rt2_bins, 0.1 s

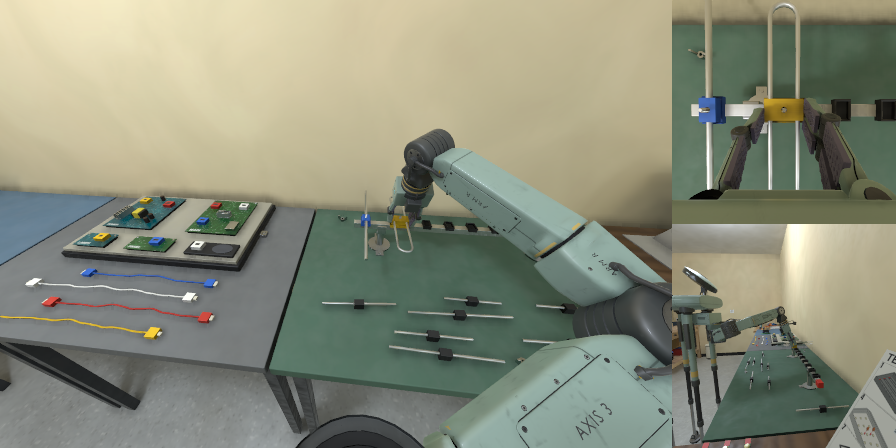R 795 -37 121, 39 5 -92, 13 -99 0, 49. Base. Camera 240 21 500, 77 19 -61, 24 -97 0

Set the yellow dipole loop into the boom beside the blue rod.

0 128 128 126 128 128 128 171 128 128 128
